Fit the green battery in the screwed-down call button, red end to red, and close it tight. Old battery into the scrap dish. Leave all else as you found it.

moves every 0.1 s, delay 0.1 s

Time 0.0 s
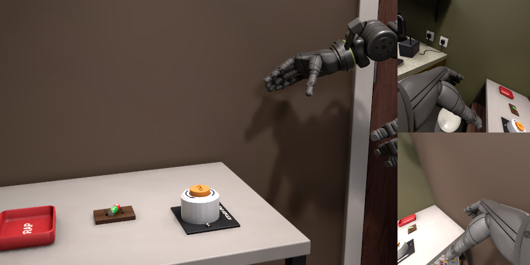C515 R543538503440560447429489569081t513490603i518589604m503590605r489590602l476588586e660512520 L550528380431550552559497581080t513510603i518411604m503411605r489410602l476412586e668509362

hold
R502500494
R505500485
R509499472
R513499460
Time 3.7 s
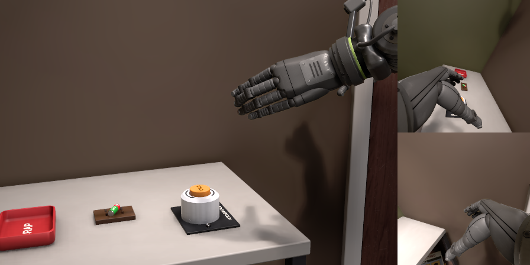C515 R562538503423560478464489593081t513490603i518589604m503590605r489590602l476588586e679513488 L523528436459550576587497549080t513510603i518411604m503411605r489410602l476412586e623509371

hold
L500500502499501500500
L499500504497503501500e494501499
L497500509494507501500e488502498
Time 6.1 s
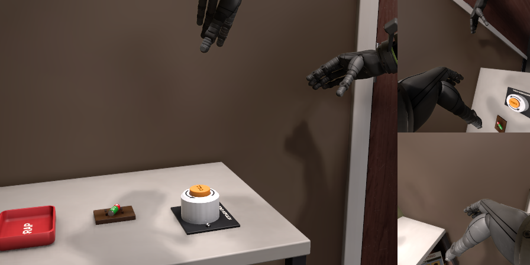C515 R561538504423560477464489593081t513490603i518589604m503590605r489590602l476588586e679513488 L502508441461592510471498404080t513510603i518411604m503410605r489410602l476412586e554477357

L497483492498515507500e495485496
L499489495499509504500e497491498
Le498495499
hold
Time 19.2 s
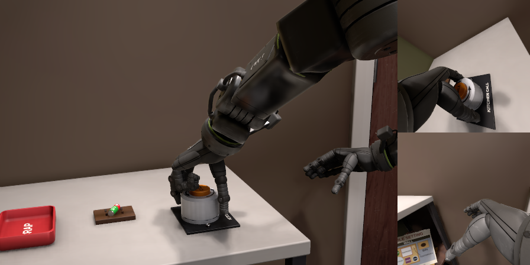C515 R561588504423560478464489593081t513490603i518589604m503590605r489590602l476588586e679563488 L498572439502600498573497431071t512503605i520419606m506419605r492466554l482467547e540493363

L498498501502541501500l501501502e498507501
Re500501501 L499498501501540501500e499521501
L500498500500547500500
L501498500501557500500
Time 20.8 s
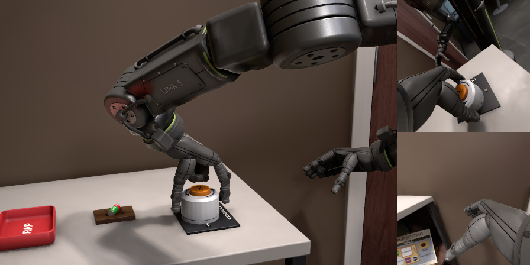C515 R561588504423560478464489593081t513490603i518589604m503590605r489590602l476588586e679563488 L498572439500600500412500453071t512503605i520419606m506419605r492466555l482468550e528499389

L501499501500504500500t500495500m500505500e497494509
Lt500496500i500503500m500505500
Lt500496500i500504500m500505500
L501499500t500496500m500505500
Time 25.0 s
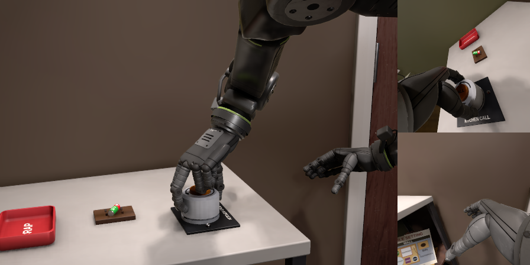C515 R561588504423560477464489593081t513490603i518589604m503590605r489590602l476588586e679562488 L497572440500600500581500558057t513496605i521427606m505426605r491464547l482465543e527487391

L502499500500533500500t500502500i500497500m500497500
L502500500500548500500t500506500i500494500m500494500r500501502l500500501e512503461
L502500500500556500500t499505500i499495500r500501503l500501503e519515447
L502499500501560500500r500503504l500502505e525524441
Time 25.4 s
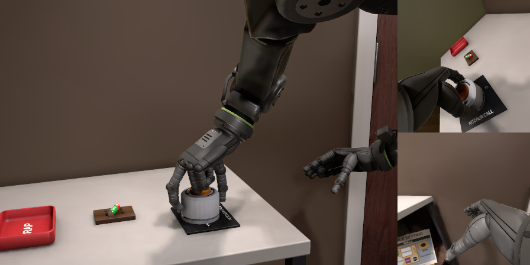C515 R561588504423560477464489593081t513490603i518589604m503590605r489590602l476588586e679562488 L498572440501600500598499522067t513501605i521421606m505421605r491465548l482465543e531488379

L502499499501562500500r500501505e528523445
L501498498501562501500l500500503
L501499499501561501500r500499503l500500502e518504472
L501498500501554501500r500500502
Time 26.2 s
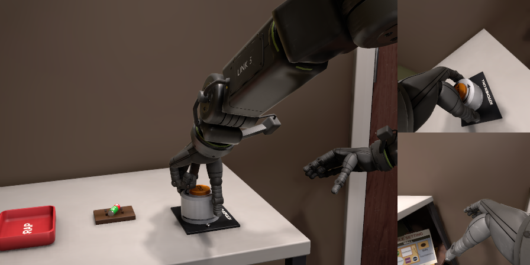C515 R561588504423560477464489593081t513490603i518589604m503590605r489590602l476588586e679562488 L498572439501600499550499413071t513502605i520419606m505419605r492466555l482467549e540491363

L501498501501534500500
L502497502502520500500
hold
hold
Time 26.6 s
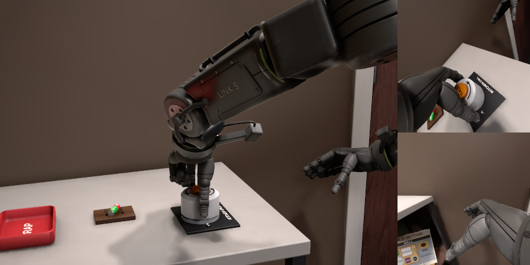C515 R561588504423560477464489593081t513490603i518589604m503590605r489590602l476588586e679562488 L498572440500600500511500401071t513502605i520419606m505419605r492466555l482467550e539496364

hold
L501500500500502500500m500501500
L501500500500504500500t500496500i500503500m500505500
hold
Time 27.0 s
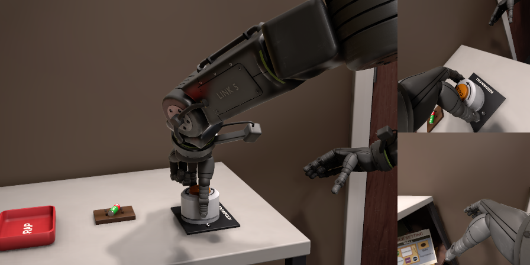C515 R561588504423560478464489593081t513490603i518589604m503590605r489590602l476588586e679562488 L498572439500600500509500400070t513502605i520419606m505420605r492466555l482467550e539497364

Lt500496500i500503500m500505500
Lt500496500i500503500m500505500
L501499501500497500500t500496500i500503500m500505500
L501499500499484500500t500496500i500503500m500499500
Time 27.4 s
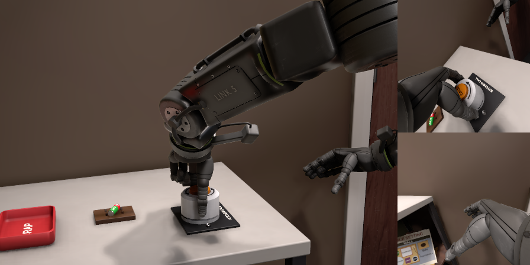C515 R561588504423560477464489593081t513490603i518589604m503590605r489590602l476588586e679562488 L498572440500600500507500400060t513497605i520424606m505425605r492466555l482467550e539497364

L501499500499469500500t500496500i500503500m500499500
L502499500499459500500t500501500i500499500m500501500e505490491
L503499501500456500500t500496500i500501500m500504500r500500499
L502499501501454500500t500490500i499504500m500507499r500500497l500500498
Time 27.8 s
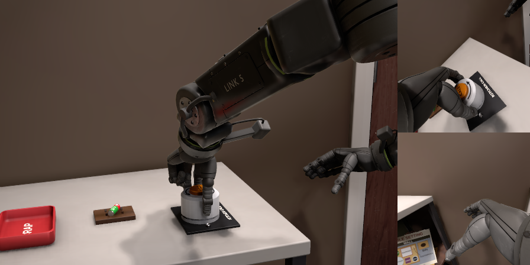C515 R561588504423560477464489593081t513490603i518589604m503590605r489590602l476588586e679563488 L498572439501600498542498409058t513495605i520424606m505424605r492466555l482467550e541494362

L501498501501448501500t501487499i499507500m500509499
L499498500500442502500l501500498
L499498500500438502500t501488499i499507500m500510499r500500498l501499498
L499498500500437502500r500500498
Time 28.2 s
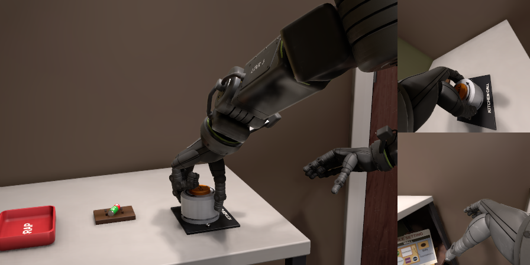C515 R561588504423560477464489593081t513490603i518589604m503590605r489590602l476588586e679563488 L498572440502600499582498443054t513492605i520425605m506424605r492466553l482467548e541497362

L500498500500437501500t498488499r500500498l500500498e478508538
L501499501500439500500m499508499r500500498l500500498e473488550
Re499496499 L501498501500443500500e471461564
L501497499499450501500t498487499i500505500r500500498l500500498e476449566
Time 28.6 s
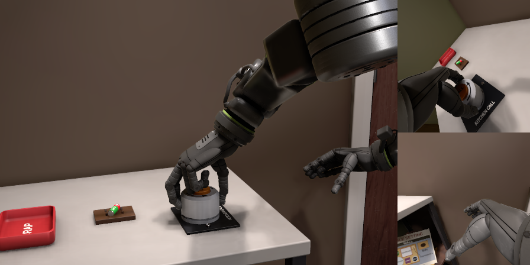C515 R561588504423560478464489593081t513490603i518589604m503590605r489590602l476588586e679562488 L498572440502600501597498525054t513493605i520426605m505426605r492466550l482466545e531496379

Re500502501 L500495498498467501500e487459548
Le495476526
L500496498499495500500m500508499r500499499l500499499
L501496498
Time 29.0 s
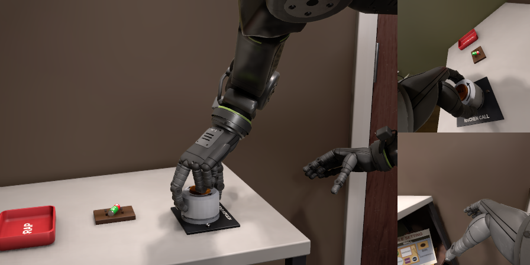C515 R561588504423560477464489593081t513490603i518589604m503590605r489590602l476588586e679562488 L498571440500600500581499558054t513493605i521426605m505426605r492466548l482466544e527485392

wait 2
L501498499t499490499i499503500m500504499r500499499
L501499499t500497500i500501500m500501500r500499500
Lt500501500i500499500m500499500r500501500
L501499499500504500500t500501500i500498500m500498500r500501500
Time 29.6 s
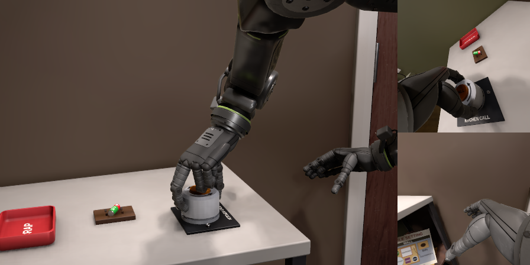C515 R561588504423560477464489593081t513490603i518589604m503590605r489590602l476588586e679562488 L497571440500600500581500559055t514495604i521427605m506426605r492465547l482466543e527485392

L501499500500522500500t499501500i500498500m500498500
L501500500501543500500t499502500i500497500m500497500
L502500500501559500500t499506500i500494500m500494500r500500501l500500501e517510446
L503499500501566500500t499506500i499495500r500500505l500501503e525524434
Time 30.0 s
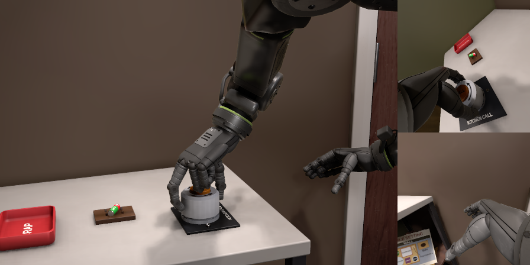C515 R561588504423560477464489593081t513490603i518589604m503590605r489590602l476588586e679562488 L497571440501600500592500540061t514498604i521424606m506424605r492466548l482466543e529485387

L503499500500568500500t499504500r500501505l501502503e530530434
L501499499501568501500r500500503l501501504e528523447
L501498499501562501500t500499500r500500502l500500503
L501498499502555501500t500499500l500500503
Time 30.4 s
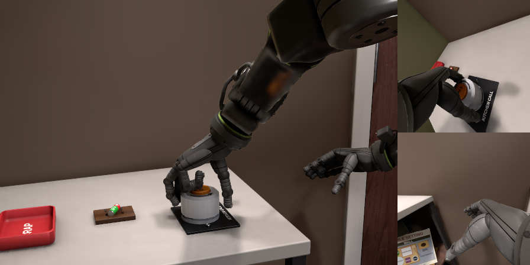C515 R561588503423560477464489593081t513490603i518589604m503590605r489590602l476588586e679562488 L498572440502600499588497452071t513503605i520419606m506419605r492466552l482467547e539493364

L501498500502549501500m499500500r500500502
L499497500502544501500e499493502
L498497501501541502500r500500502l500500501e499509500
L499498501501539501500
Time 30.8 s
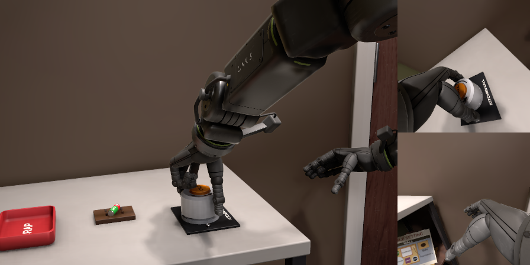C515 R561588504423560477464489593081t513490603i518589604m503590605r489590602l476588586e679562488 L498572439501600498546498411070t513502605i520419606m505419605r492466554l482467549e539491364

L501499500501546500500
L501498500501555499500
L501498502502564499500
L502498502502567499500
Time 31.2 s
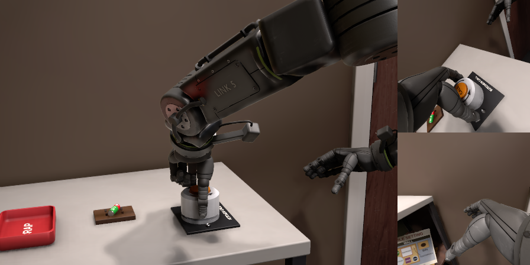C515 R561588504423560478464489593081t513490603i518589604m503590605r489590602l476588586e679562488 L498572439500600498499498400070t513502605i520419606m505419605r492466556l482467550e538496366

L502499502502566500500e477512548
L502499501501563500500e478503553
L501498501500552500500e482491550
L501498500499532500500
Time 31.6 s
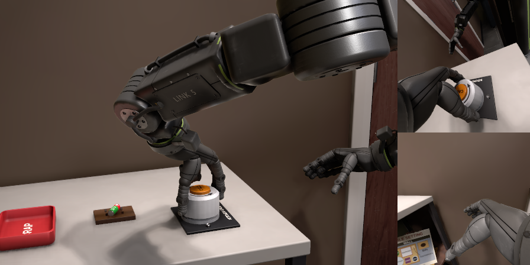C515 R561588504423560478464489593081t513490603i518589604m503590605r489590602l476588586e679562488 L498572439500600501428501431070t513502605i520419606m505419605r492466556l482467550e531501381

hold
L501499499
hold
hold
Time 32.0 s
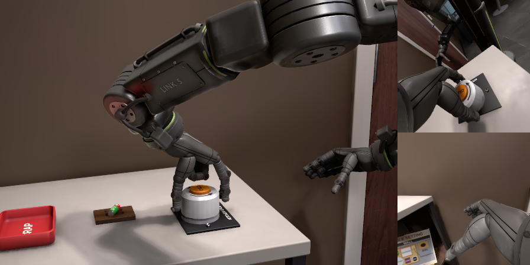C515 R561588504423560478464489593081t513490603i518589604m503590605r489590602l476588586e679562488 L498571440501600500411501454070t513502605i520419606m505419605r492466556l482467550e528499389

L501500501500502501500t500495500i500504500m500505500e499497503
L501499500500503501500e498494505
L501499500t500495500i500504500m500505500e498495505
Lt500496500i500504500m500505500e499497503
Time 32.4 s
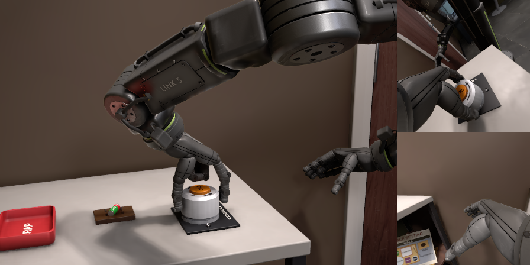C515 R561588504423560477464489593081t513490603i518589604m503590605r489590602l476588586e679562488 L498571440500600500410500456062t513498605i520423606m505423605r492466556l482467550e527497390

L501499500500501500500t500495500i500504500m500505500
L501499501500497500500i500504500m501500500
L501499501500478500500t500499500i500499500m500501500
L502499500499456500500t500494500i500502500m500504499r500500499l500500499
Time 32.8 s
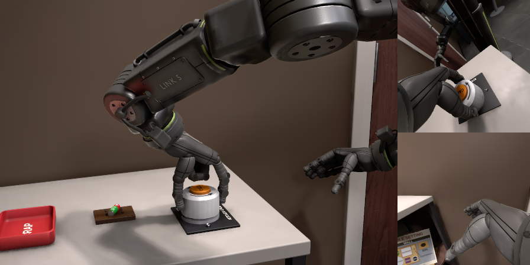C515 R561588504423560477464489593081t513490603i518589604m503590605r489590602l476588586e679562488 L498571440500600500411500454057t513495605i520426605m505425605r492466556l482467550e528497388

L502499499500440500500t500488500i499505500m500506499r500500497l500500498
L502498499500433500500t501486499i499507500m500507499l501500498
L501498500501431501500r500500498l501500498
L501498500500433501500t502487499i499508500m500509499r500500498l501500498
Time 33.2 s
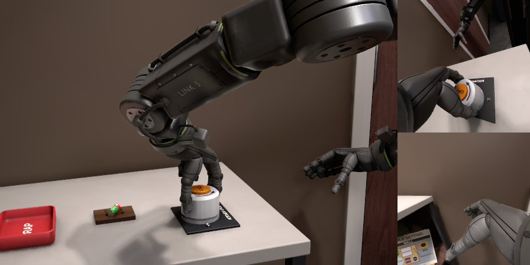C515 R561588504423560477464489593081t513490603i518589604m503590605r489590602l476588586e679562488 L498572439500600499453499412055t512493605i520426605m505426605r492466553l482467548e533496375

L501498501501442501500r499500498
L501498501502453500500r499500498l500500498
L502498501502461500500e505482494
L503499501501464500500t499488499r500500498l500500498e505494493
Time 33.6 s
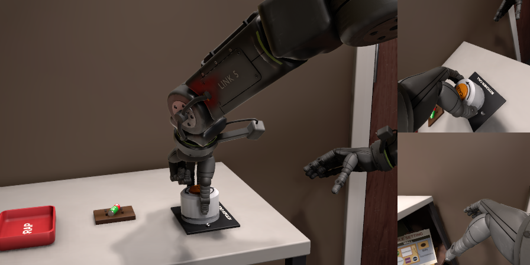C515 R561588504423560477464489593081t513490603i518589604m503590605r489590602l476588586e679562488 L497571439500600498524498403054t514493604i520426605m505426605r492466551l483467546e538490365

L503499501501461500500e507515488
L502498501501457501500
Re500499500 L500498500500452501500r500499498l500499499e503526495
L499498500500444501500
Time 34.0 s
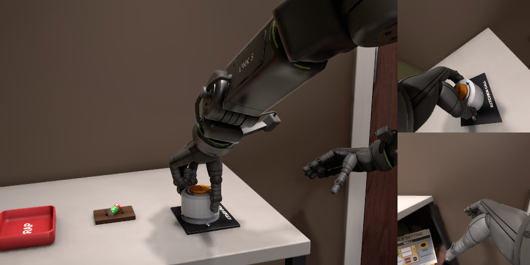C515 R561588504423560477464489593081t513490603i518589604m503590605r489590602l476588586e679563488 L498571440501600499570499429054t512493604i520426605m505426605r492466549l482467544e540494362

L500498500500437501500
L500498500500433501500e478508536
L501498501499432501500e473499548
Re500500500 L501499501499432500500e469472566
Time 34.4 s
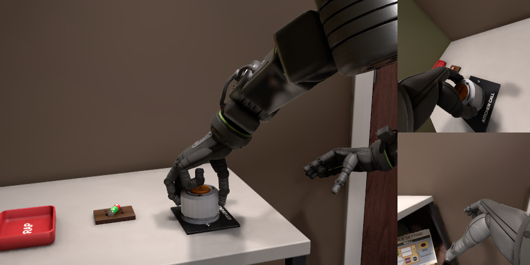C515 R561588504423560478464489593081t513490603i518589604m503590605r489590602l476588586e679562488 L498571440502600501599499485054t513493604i520426605m505426605r492466548l482466544e537498368

L501497500498439500500e473456574
L500495498497459501500e484457555
L501494498t502486500i500507500r500499499l500499499e494473530
Le498490513
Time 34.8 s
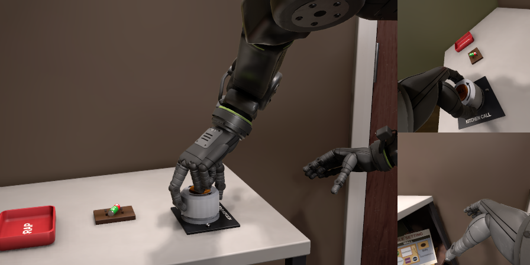C515 R561588504423560478464489593081t513490603i518589604m503590605r489590602l476588586e679562488 L497571440501600502584499554054t512494604i520427605m505426605r492466548l482466544e528487389

hold
hold
L501500500500500500500
L501499501
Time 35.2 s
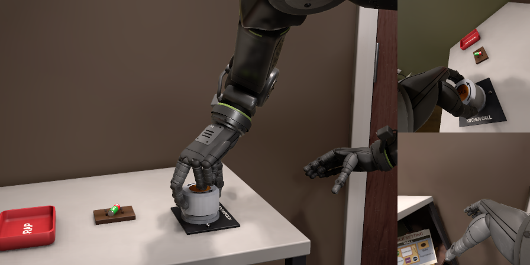C515 R561588504423560478464489593081t513490603i518589604m503590605r489590602l476588586e679562488 L497570439500600500581500558054t513494605i520427605m505427605r492465547l482465543e527484392

L502497501500501500500t500488499i499506500m500506500r500499500
L502493501500505500500t500489499i499505500
L502486501500511500500t500490499m500505500
L501477501500520500500t500491500i499504500
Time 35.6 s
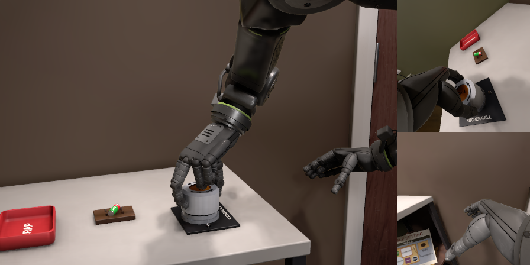C515 R561588504423560477464489593081t513490603i518589604m503590605r489590602l476588586e679562488 L498570440500600500582500557055t513494605i520427605m505426605r492464547l482465543e528484391

L501470502500528500500e511481474
L500468506500533500500t500491500e512482475
L499473516500533500500t500491500m500504500e509488482
L496485535500531500500i500503500e500500499
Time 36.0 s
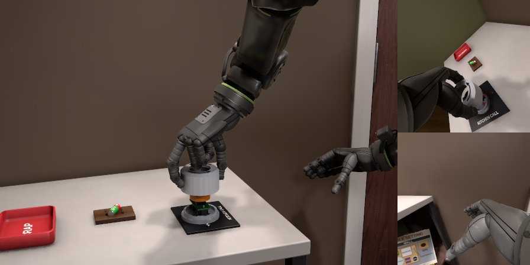C515 R561588504423560477464489593081t513490603i518589604m503590605r489590602l476588586e679562488 L497559441501600500597499525055t513495605i520427605m505427605r492464547l482465543e532477382

L492497550500530500500l500500501e492513516
L491506558500531500500t500492500r500500501e489516524
L492511555501533500500e490519523
L495519541501534501500e493523513
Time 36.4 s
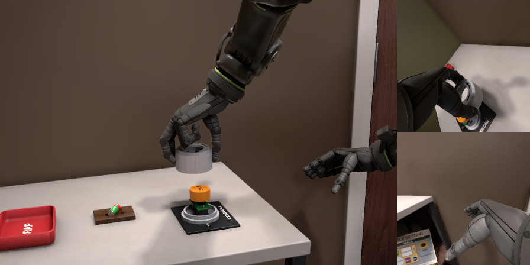C515 R561588504423560477464489593081t513490603i518589604m503590605r489590602l476588586e679563488 L495558455501600499600499492055t513494605i520426605m505426606r492464547l481465543e529480386

L498526525501535501500
L500533511501534500500
L501534504501530500500e500522494
L501529501501520500500e500522495
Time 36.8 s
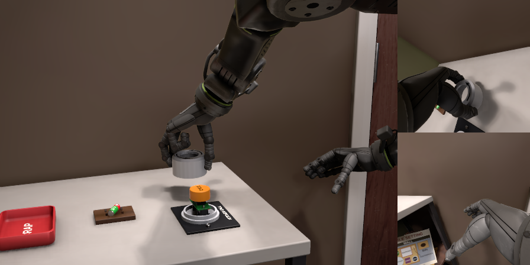C515 R561588504423560478464489593081t513490603i518589604m503590605r489590602l476588586e679562488 L493568467500600499585499447055t513494605i520426605m505426606r492464548l481465544e528489389

L501520500e500517496
L501510500501503500500e501511497
Le500505499
hold
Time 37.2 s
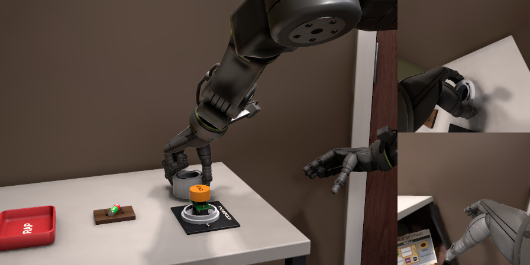C515 R561588504423560478464489593081t513490603i518589604m503590605r489590602l476588586e679562488 L493574467500600499577499437055t513494605i520426605m505426606r492464548l481465544e528493388

hold
hold
Lt500495500i500502500m500503500
L501497500t500499500i500501500m500501500
L501491500t500501500i500499500m500499500
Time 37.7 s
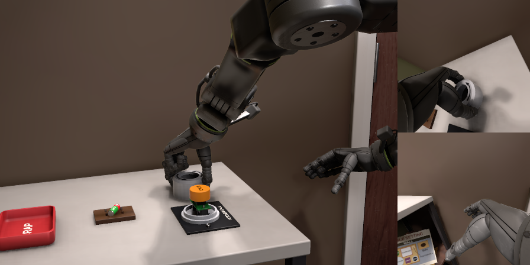C515 R561588504423560477464489593081t513490603i518589604m503590605r489590602l476588586e679562488 L493575467500600500577500437056t513495605i520426605m505426606r492464548l481465544e528494388

L501484500t500501500i500498500m500498500
L501480500t500502500i500497500m500498500
L501480500t500503500i500497500m500497500
L502487500t500507500i500494500m500494500r500500501l500500501
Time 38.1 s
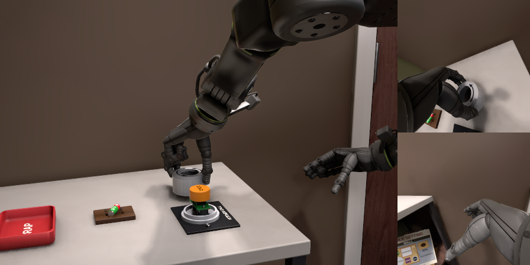C515 R561588504423560477464489593081t513490603i518589604m503590605r489590602l476588586e679562488 L493569467500600500577500437060t513497605i520424605m505424606r492464548l481465544e528492387

Lt500511499i500492500m500489499r500502503l501502502
Lt500511499i499492500m500489500r500501502l500501502
Li500493499r500502503l501502503
L501499500i500496499m500497500r500502503
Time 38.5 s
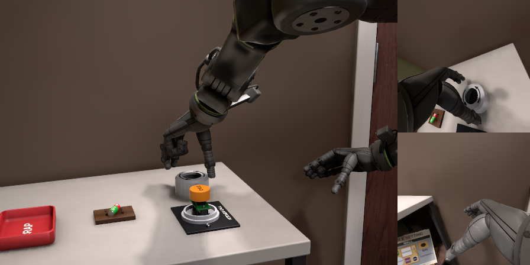C515 R561588504423560477464489593081t513490603i518589604m503590605r489590602l476588586e679562488 L493567467500600500578500437080t513510604i520413605m505411606r492466551l482467546e528490386

Ll501501502
Lr500500502
Li499500500m500501500l500500501
Li498500500m499515499
Li495500500m499538488
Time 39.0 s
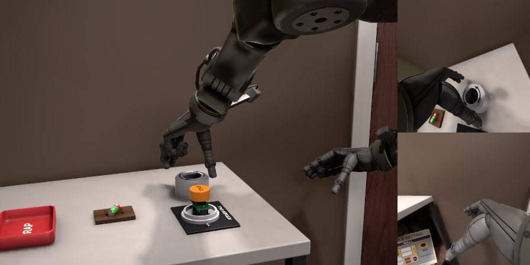C515 R561588504423560477464489593081t513490603i518589604m503590605r489590602l476588586e679562488 L493567467500600500578500437080t513510603i520411604m505412606r492467554l482468548e528490386

Li494500500m500547468r500500501l500500501
Lm501532463
Lm501514474r500500501
Ll500499501
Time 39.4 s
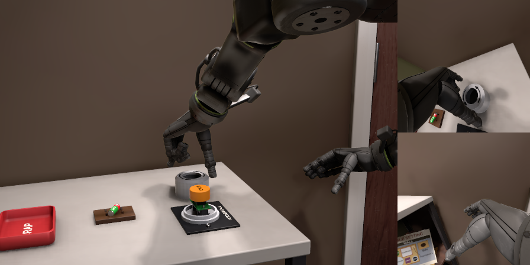C515 R561588504423560477464489593081t513490603i518589604m503590605r489590602l476588586e679562488 L493567467500600500578500437060t513510603i513413604m505462569r492467555l482468549e528490386

Lm500502494
hold
Lm500500497
hold
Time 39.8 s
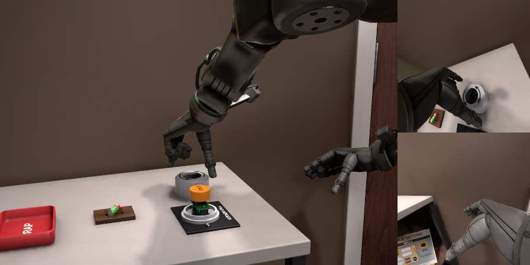C515 R561588504423560477464489593081t513490603i518589604m503590605r489590602l476588586e679562488 L493567467500600500578500437059t513510603i513413604m505463562r492467555l482467550e528490386

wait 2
L501489499500501500500t500491501i499505501
L502480495499503501500t500485501i499511501
L505476487497508507500t500485500i500512500
L508479478493514515500t500488500i500508499e510488475
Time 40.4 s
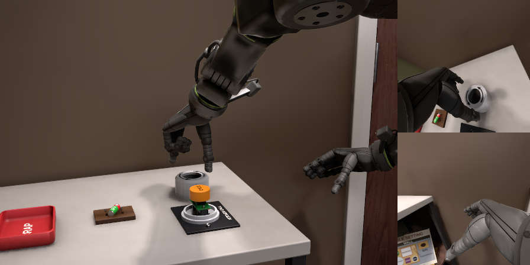C515 R561588504423560477464489593081t513490603i518589604m503590605r489590602l476588586e679562488 L493563466500600499576500435044t513499605i512422606m505463562r492467555l482467550e529488385

L510486468490518521500t500494500i500508499e514497466
L512492461487520523500t500495500i500505500e518505460
L512497457484520523500t500498500i500501500e521513458
L512501457482519522500t500493500i500504500m500500499r500499500l500500499e521513463
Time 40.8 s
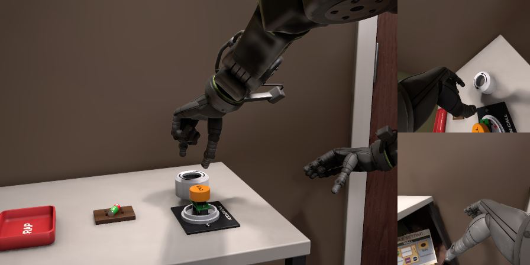C515 R561588504423560477464489593081t513490603i518589604m503590605r489590602l476588586e679562488 L496558452470595488556508418030t513490604i513431605m505463562r492467555l482467550e535488370

L510509464482517518500t500499500i500502500m500500501l501500500e517513472
L509516472485514514500t500497500i500505500m501500500e513514480
Re500501500 L506523484490509508500t500502500i500499500m500500501e507517491
L503523492i500499500
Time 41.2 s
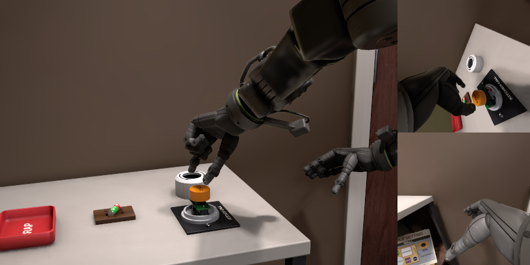C515 R561588504423560478464489593081t513490603i518589604m503590605r489590602l476588586e679562488 L498562441451585480541501409025t513487604i513434605m506463562r492466555l483467550e540492362

L502516498
hold
hold
hold
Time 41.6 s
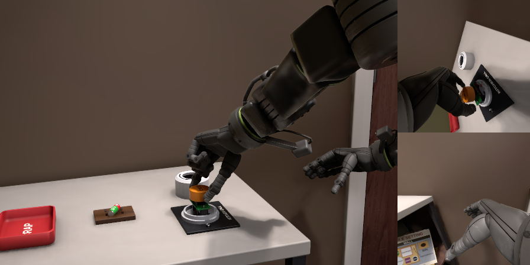C515 R561588504423560477464489593081t513490603i518589604m503590605r489590602l476588586e679562488 L498567440449583478539500408027t513488604i513433605m505464563r492466555l483467550e540496362

L501499501
Lt500497500i500503500
L501500501t500495500i500505500
L502501501i500505500
Lt500496500i500505500
